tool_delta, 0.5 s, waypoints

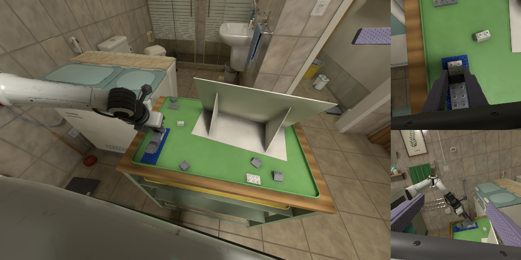R 294 49 223, -97 7 23, 24 34 91, 128. L -164 444 374, 8 91 42, 98 0 -20, 31. Base. Head 15 50. Camera 497, 0 77 64, 100 0 0

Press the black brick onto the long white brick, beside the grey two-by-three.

R500500500500500500500 L497500506500499500469
